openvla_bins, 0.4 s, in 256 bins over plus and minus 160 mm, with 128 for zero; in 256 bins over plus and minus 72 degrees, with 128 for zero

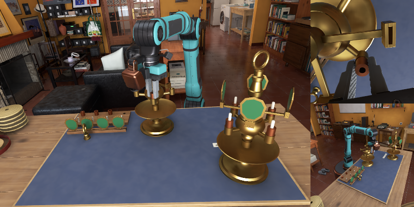R -9 -36 786, 6 88 47, 76 26 -59, 20. Base. Camera 1405, -8 -88 -47

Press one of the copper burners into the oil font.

128 132 130 128 128 128 0 128 128 128
